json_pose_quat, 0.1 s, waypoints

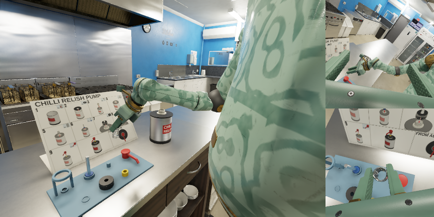R 505 -213 173, 63 4 -77, 6 -100 0, 26. L 478 140 557, -2 -100 -7, -94 0 35, 110. Base. Camera 165 282 422, 27 -92 -28, -96 -29 3
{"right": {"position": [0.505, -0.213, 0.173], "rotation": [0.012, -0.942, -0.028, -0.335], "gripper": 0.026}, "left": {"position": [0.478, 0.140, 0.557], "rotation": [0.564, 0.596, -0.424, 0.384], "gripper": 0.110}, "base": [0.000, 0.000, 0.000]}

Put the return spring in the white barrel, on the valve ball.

{"right": {"position": [0.495, -0.236, 0.189], "rotation": [0.003, -0.943, 0.007, -0.332], "gripper": 0.020}}
